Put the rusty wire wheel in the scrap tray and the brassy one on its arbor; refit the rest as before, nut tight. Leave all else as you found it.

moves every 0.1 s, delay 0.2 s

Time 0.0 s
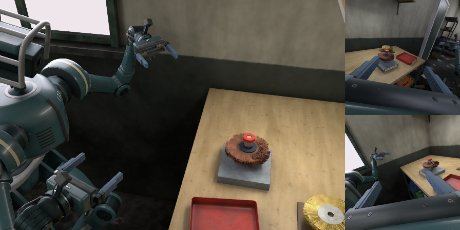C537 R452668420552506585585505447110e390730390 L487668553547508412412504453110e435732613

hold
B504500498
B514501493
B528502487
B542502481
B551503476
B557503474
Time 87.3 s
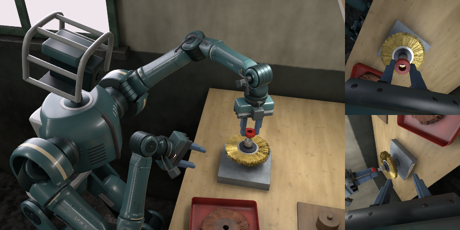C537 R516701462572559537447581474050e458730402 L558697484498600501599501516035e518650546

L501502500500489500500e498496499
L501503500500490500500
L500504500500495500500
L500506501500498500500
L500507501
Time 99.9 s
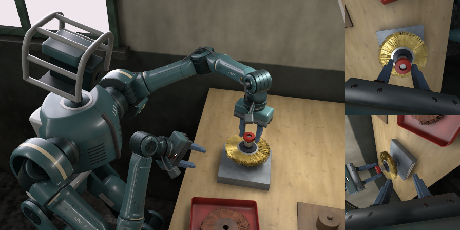C537 R516701462572559537447581474050e458730402 L558702483499600503412498547043e525665547

L500500500501443499500
L500500500501443499500
L499500500501443499500e497492500
L499500500501443499500
L500500500501442498500
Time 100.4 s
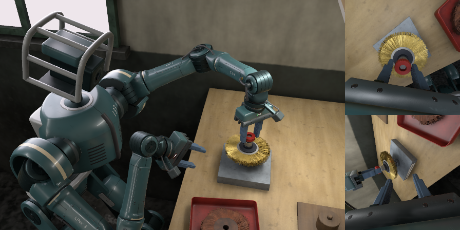C537 R516701462572559537447581474050e458730402 L558702483498600503417501444043e524662547

L500500500501442499500
L500500500501443499500
L500500500501443499500
L500500499501443499500e495491499
L500500500501443499500
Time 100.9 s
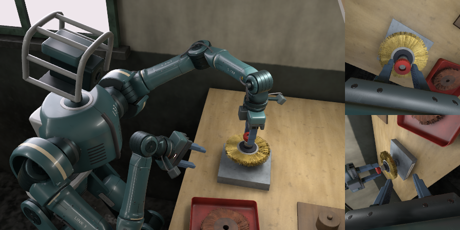C537 R516701462572559537447581474050e458730402 L558702483498600503513503401043e523659547

L500499500501443499500
L500500500501443499500
L500500499501443499500
L500500499501443499500
L500500500501455499500
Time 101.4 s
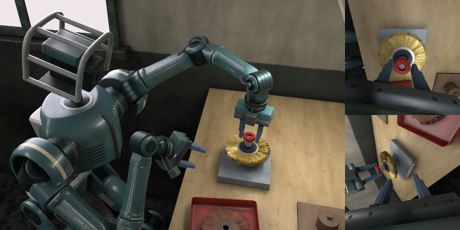C537 R516701462572559537447581474050e458730402 L558702483498600502594503466043e521655546

L500500500500479500500
L500500500500495500500
hold
hold
L499500500500500500460
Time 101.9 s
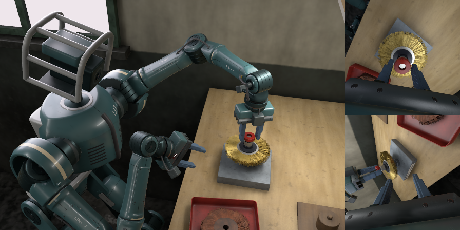C537 R516701462572559537447581474050e458730402 L558702483498600502598502518043e519653546

L499500500500500500460
L500500500500500500460
L500500500500500500490
L500500500500500500490
L500500500500501501490
L500500500500514501500e500500499
L500500500499536501500
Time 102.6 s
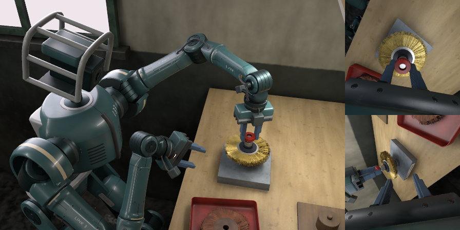C537 R516701462572559537447581474050e458730402 L558702483498600502598501518035e519653546

L500500500499552501500
L499500500499557501500
L499500500499557502500
L500500501499557502500e503506501
L500500501499558501500
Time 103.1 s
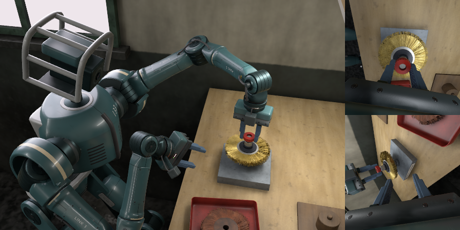C537 R516701462572559537447581474050e458730402 L558702483499600502587502450035e521655547

L500500501499558501500
L500500501499557501500
L500500501498557501500
L500500501498558501500
L500500501498558501500e502504501
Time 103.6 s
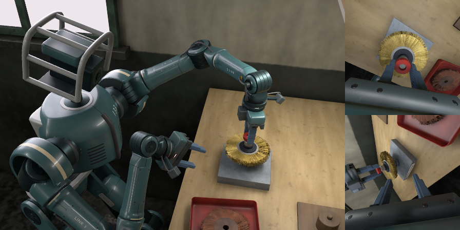C537 R516701461572559537447581474050e458730402 L558702483498600503495503400035e523659547

L500500501498557501500
L500500501498557502500
L500500501499558502500
L500500501499558502500
L500500501499557502500
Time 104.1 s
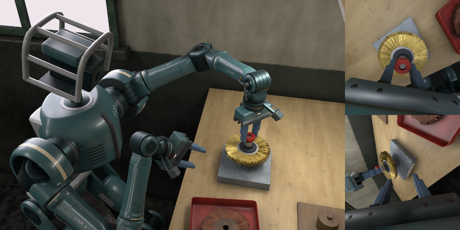C537 R516701461572559537447581474050e458730402 L558702484499600502409500459035e524663548

L500500501499557502500e502504499
L500500501499558502500
L500500501499558502500
L500500501499557502500
L500500501500557502500e501502497
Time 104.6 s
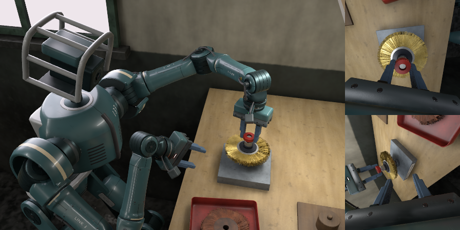C537 R516701461572559537447581474050e458730402 L558703484499600501423499563035e525666548

L500500501500558501500
L500500500499558501500
L500500500499558501500
L500500501499557501500
L500500501499544501500
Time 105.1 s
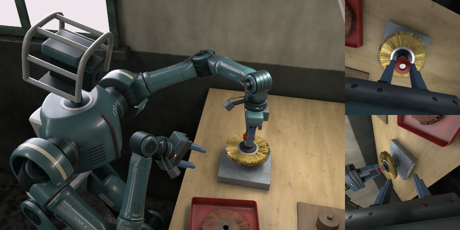C537 R516701461572559537447581474050e458730402 L558703483498600502522499598035e526668547

L501500501499521501500
hold
hold
L500500500500500500500
hold
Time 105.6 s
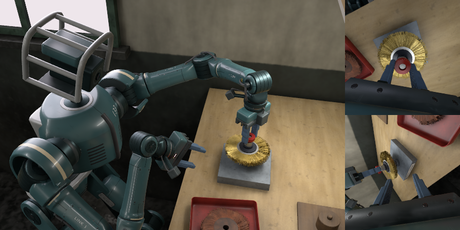C537 R516701462572559537447581474050e458730402 L558703483499600502575500566035e527670547

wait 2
L500500501500500500510
L500500500500500500508
L500500500
hold
L500500500500498500500
L500500500500479501500
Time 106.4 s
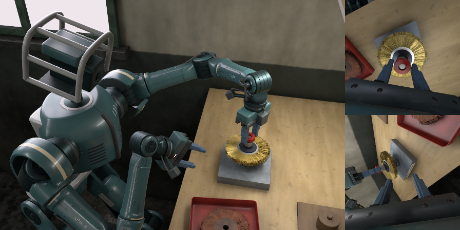C537 R516701462572559537447581474050e458730402 L558703483499600502575500566043e527670547

L500500501500456500500e497491502
L500500501500446499500
L500499501500443499500e497491503
L500500500500443500500
L500500500501443500500
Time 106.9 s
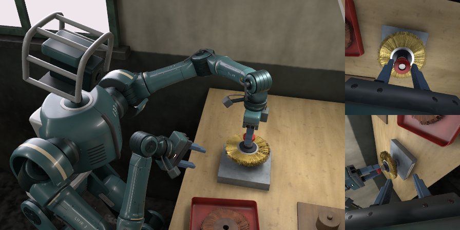C537 R516701462572559537447581474050e458731402 L558703483499600501519499598043e526668548

L500500500501442499500
L500500500501442499500e497493501
L500500500500443499500
L500499500500443499500
L500500500501443499500
